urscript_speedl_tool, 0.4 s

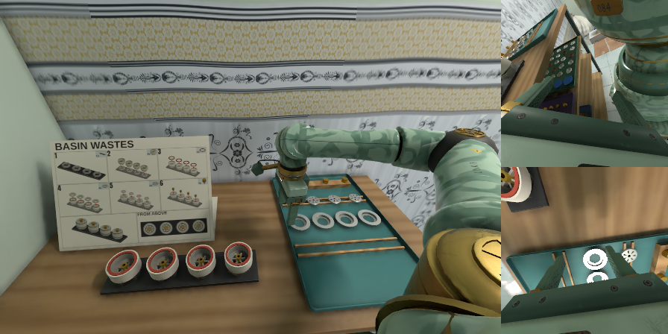R 101 413 418, 0 100 0, -16 0 99, 75. L -142 523 9, 84 45 30, -6 63 -77, 110. Base. Head -43 33. Camera 505, 0 54 84, 100 0 0

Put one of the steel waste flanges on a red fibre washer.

speedl(in_tool([-0.119, 0.036, 0.094, -0.01, -0.01, 0.15]), a=5) # right
rq_move(82) # right
speedl(in_tool([0.000, 0.000, 0.000, 0.00, 0.00, 0.00]), a=5) # left
rq_move(0) # left
set_base([0.000, 0.000, 0.000])
set_head([0.00, 0.00])
